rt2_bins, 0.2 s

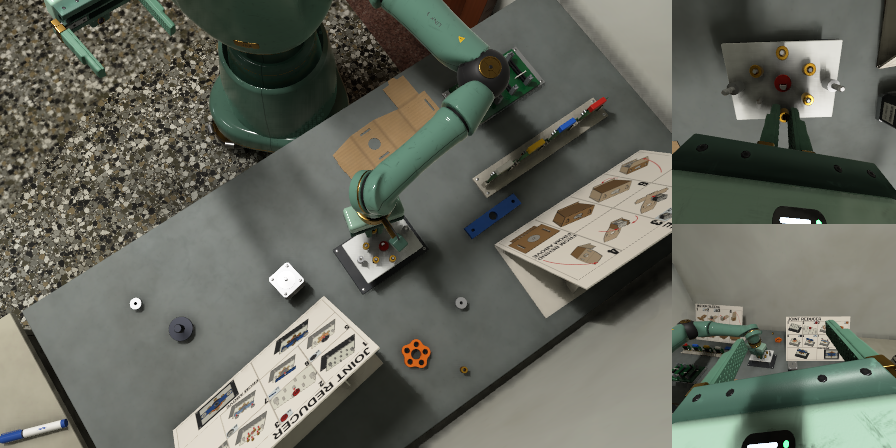R 440 -32 520, 60 78 -14, 79 -57 22, 110. L 543 360 78, 10 8 -99, 49 -87 -2, 13. Base. Camera 806 327 1241, -22 -4 -98, -18 98 0

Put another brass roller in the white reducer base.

0 128 128 128 128 128 128 0 128 128 124 128 128 128 255 128 128 128
